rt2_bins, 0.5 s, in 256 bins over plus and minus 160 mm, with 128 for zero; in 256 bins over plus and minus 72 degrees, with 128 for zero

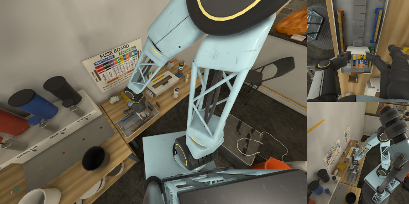R 375 244 77, 4 2 -100, 84 53 4, 37, tips 0 -29 174, 30 95 177, 0 31 177, -30 94 177. Camera 9 192 757, 55 -8 -83, -15 -99 0

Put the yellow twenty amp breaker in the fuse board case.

0 128 128 126 128 128 128 218 128 128 128 128 128 128 128 128 129 128 128 128
